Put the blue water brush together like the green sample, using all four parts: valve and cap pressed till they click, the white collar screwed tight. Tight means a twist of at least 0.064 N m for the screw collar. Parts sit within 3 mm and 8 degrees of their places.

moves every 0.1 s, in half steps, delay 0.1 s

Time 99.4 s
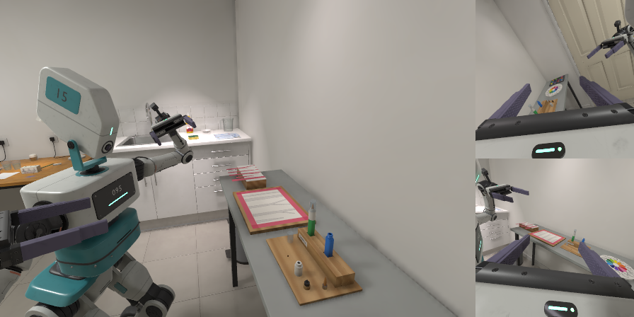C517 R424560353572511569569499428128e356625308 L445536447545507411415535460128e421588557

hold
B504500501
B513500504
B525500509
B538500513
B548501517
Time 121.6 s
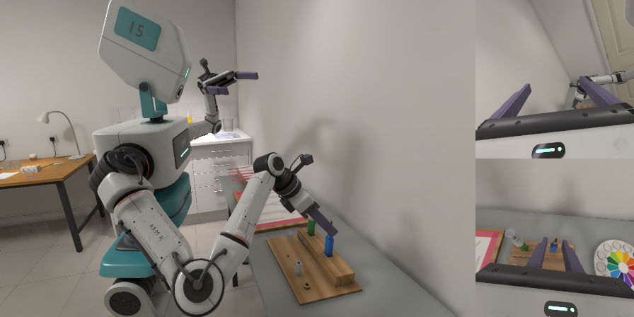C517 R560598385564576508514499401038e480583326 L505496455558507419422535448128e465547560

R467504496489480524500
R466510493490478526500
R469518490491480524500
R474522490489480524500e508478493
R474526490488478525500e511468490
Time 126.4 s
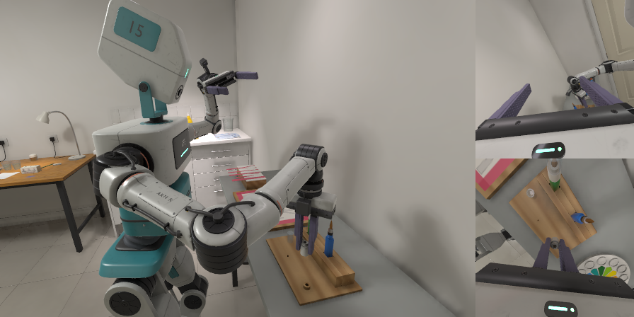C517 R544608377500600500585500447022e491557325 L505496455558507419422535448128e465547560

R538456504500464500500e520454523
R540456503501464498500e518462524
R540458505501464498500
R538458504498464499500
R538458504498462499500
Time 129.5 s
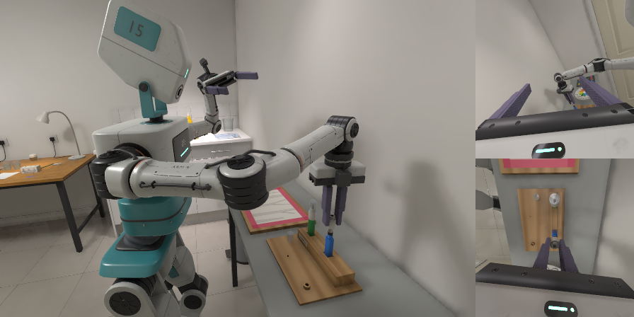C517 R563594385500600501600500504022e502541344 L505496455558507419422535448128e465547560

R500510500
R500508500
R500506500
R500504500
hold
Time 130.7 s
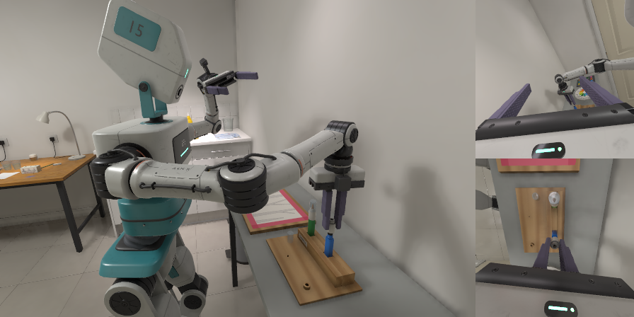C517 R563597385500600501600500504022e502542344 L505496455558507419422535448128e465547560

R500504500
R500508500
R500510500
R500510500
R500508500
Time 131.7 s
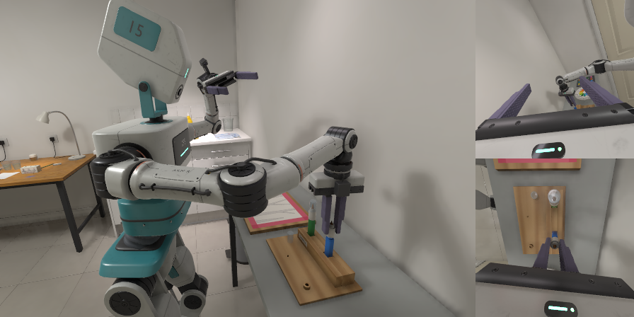C517 R563600385500600501600500504022e502544343 L505496455558507419422535448128e465547560

R500502500500586500500
R500502500500600500500
R500502500500600500500
R500502500500600500500
R500502500500600500500
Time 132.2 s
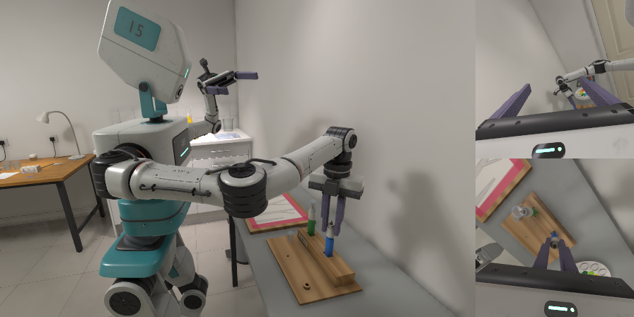C517 R563600385500600500573500431022e502545343 L505496455558507419422535448128e465547560

R500502500500600500500
R500502500500600500500
R500502500500600500500
R501502498500600500500
R501502498500600500500
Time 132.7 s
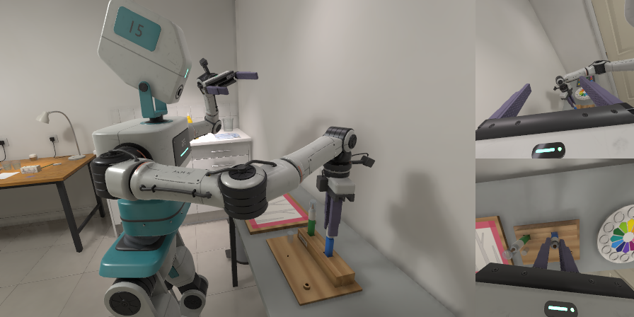C517 R563600385501600500485500401022e502545343 L505496455558507419422535448128e465547560

R501502498500600500500
R501502498498598499500
R501504498498598499500
R501504498498600499500
R501504498499600502500
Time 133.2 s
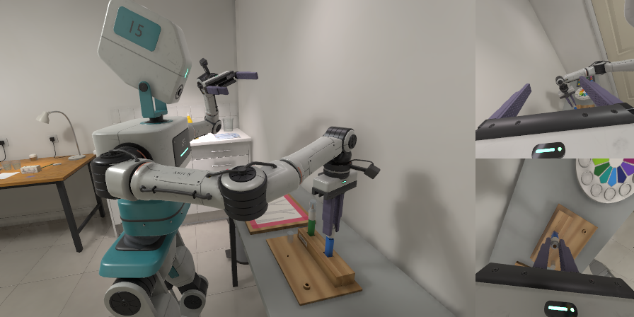C517 R563600385501600500411500455022e502546344 L505496455558507419422535448128e465547560

R501504498499600502500
R498504499498600499500
R498504499498600499500
R501504498500592500510
R501504498499560502500
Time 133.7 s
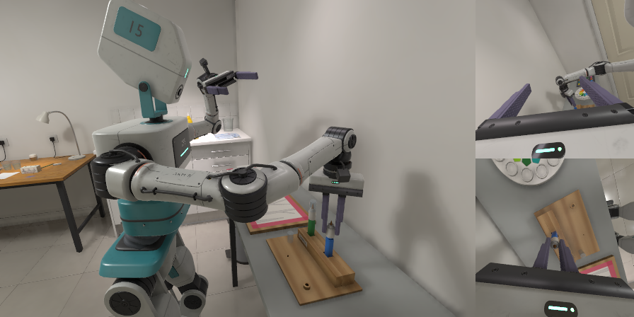C517 R563600385500600500412500547022e502547344 L505496455558507419422535448128e465547560

R500502500499516502500
R500502500500460500500
R500502500500416500500
R500500500500398500500
R499500502500394500500
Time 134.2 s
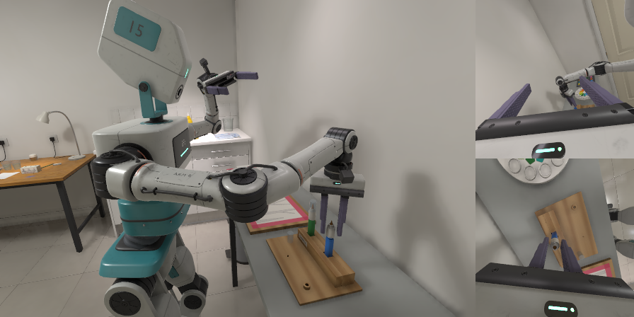C517 R563601384500600500403500524032e502547344 L505496455558507419422535448128e465547560

R500500500500396500500
R502498501500396500500
R502498501500396500500
R500500500500396500500
R500500500501396498500
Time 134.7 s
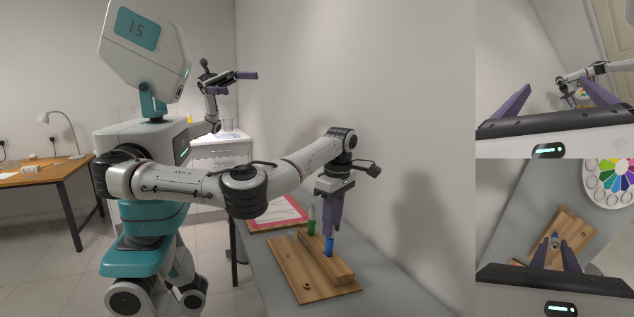C517 R563601385500600500428500431032e502546344 L505496455558507419422535448128e465547560

R500500500501396498500
R500500500500396500500
R500500500500396500500
R500500500500396500500
R500500500500396500500
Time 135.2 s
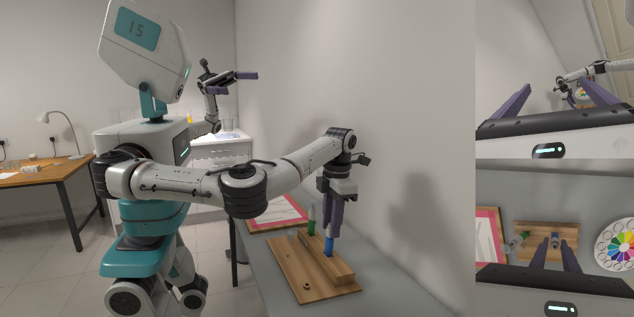C517 R563601385501600500519500402032e502545343 L505496455558507419422535448128e465547560

R500500500500396500500
R500500500500396500500
R500500500500396500500
R500500500500396500500
R500500500500396500500
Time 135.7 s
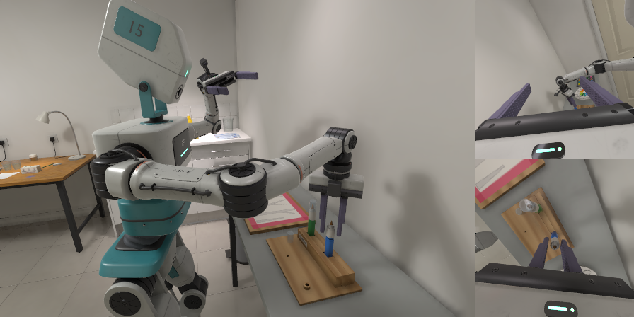C517 R563601385501600501593500464032e502544343 L505496455558507419422535448128e465547560

R500500500500394500500
R500500500500394500500
R500500500500396500500
R500500500499396502500
R500500500499396502500
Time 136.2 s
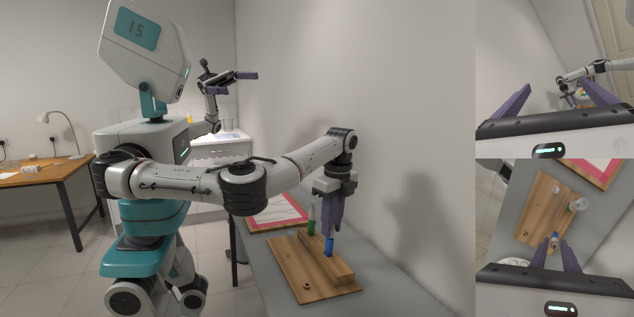C517 R563601385500600501580500559032e501544343 L505496455558507419422535448128e465547560

R500500500500396500500
R498500499500396500500
R498500499500396500500
R500500500500402500486
R500500500500438500500
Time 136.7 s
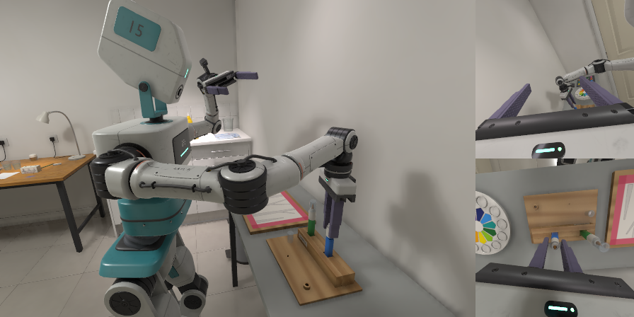C517 R563601385499600500494500600032e502543344 L505496455558507419422535448128e465547560

R500500500500476500500
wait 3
R500500500500500500494
hold
hold
R500500500500546500500
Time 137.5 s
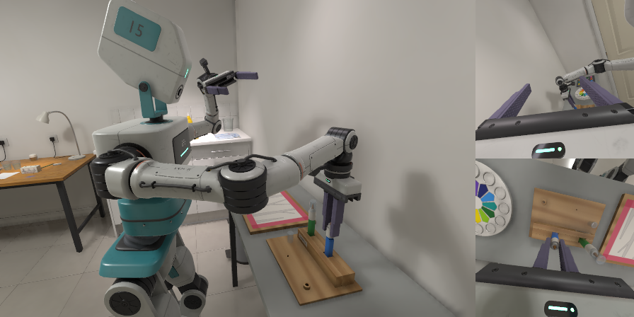C517 R563601385499600500474500597022e502543344 L505496455558507419422535448128e465547560

R502500501500590500500
R500500500500602500500
R500500500498604499500
R501500498498604499500
R501500498500604500500
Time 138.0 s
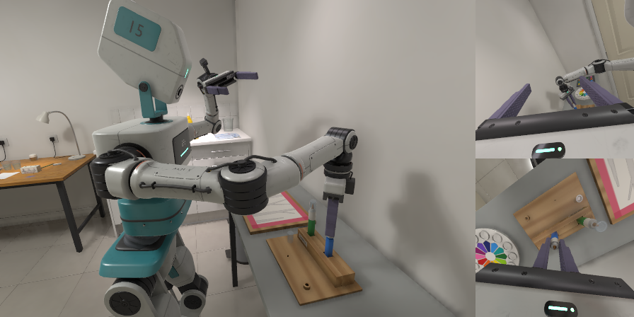C517 R563601385499600500563500578022e502543344 L505496455558507419422535448128e465547560

R501500498500604500500
R501500498498606499500
R501500498498606499500
R501500498500604500500
R501500498500604500500
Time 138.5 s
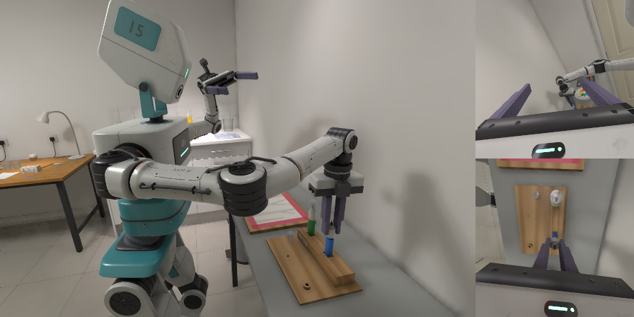C517 R563601385500600501600500498022e502544343 L505496455558507419422535448128e465547560

R500500500498604499500
R500500500498604499500
R500500500498604499500
R498500499500604500500
R498500499500604500500
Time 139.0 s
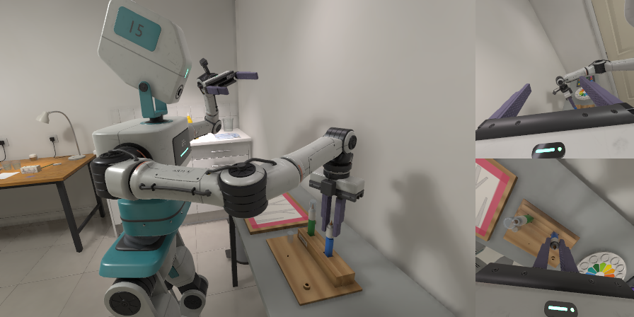C517 R564601385501600500552500415022e502544343 L505496455558507419422535448128e465547560

R499500497499604502500
R500500500499604502500
R498500499500606500500
R498500499500606500500e501512503
R498500499500604500500
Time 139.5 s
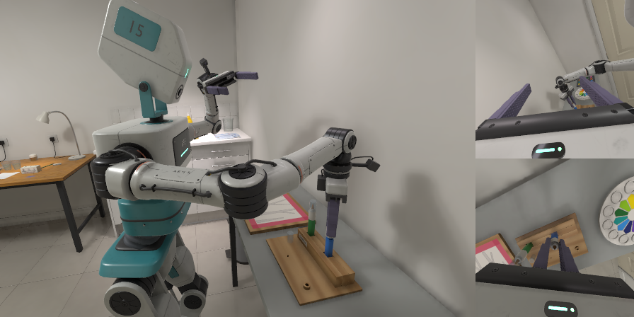C517 R564601385501600500456500410022e502545343 L505496455558507419422535448128e465547560

R500500500500604500500
R500500500500604500500
R500500500500604500500
R500500500500604500500
R500500500500604500500
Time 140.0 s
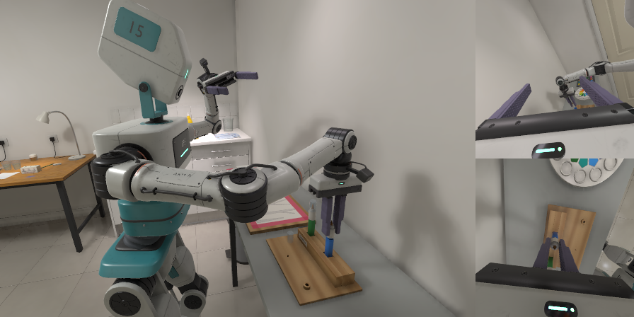C517 R563601384500600500401500489022e502547344 L505496455558507419422535448128e465547560

R499500502500604500500
R499500502500598500510
R500500500500562500500
R500500500500516500500
R500502500500462500500
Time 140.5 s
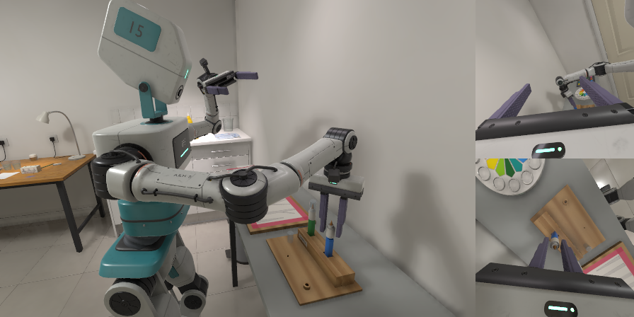C517 R563601384500600500421500561032e502548345 L505496455558507419422535448128e465547560

R499502502500416500500
R500500500500398500500
R500498500500396500500
R502500501500396500500
R502500501500396500500
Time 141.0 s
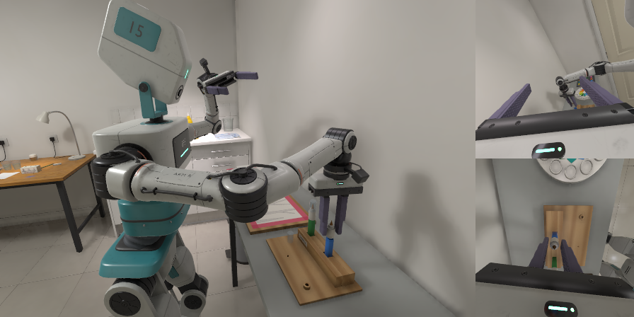C517 R563601385500600500401500484032e502547344 L505496455558507419422535448128e465547560

R500500500500396500500
R500500500500396500500
R500500500500396500500
R500500500500396500500
R500500500500396500500
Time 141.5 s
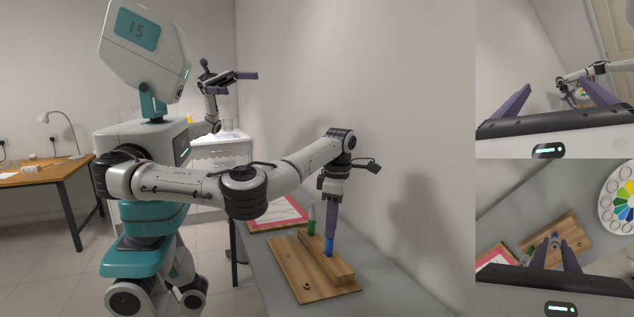C517 R563601385500600500460500408032e502546344 L505496455558507419422535448128e465547560

R500500500500396500500
R500500500500396500500
R500500500500396500500
R501500498500396500500
R501500498500396500500
